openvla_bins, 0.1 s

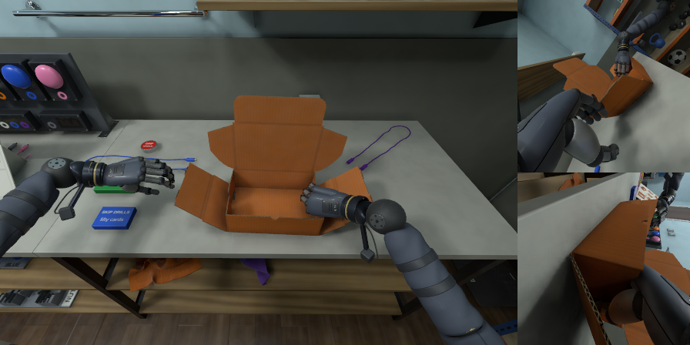R 160 78 668, 1 -16 99, -100 2 1, 0, tips 16 40 124, 21 52 126, 5 52 125, -12 50 121, -28 49 109. L -268 42 632, 54 35 76, -83 38 41, 48, tips 15 -15 124, 21 -78 125, 4 -79 125, -12 -79 122, -28 -81 109. Base. Head 10 45. Camera 564, 0 -71 -71

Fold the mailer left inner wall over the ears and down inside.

128 128 128 128 128 128 0 128 128 128 128 128 128 128 128 128 128 128 128 128 128 128 129 129 130 128 128 128 127 128 128 128 128 128 128 128 128 128 128 128 128 128 128 128 128 128 128 128 128
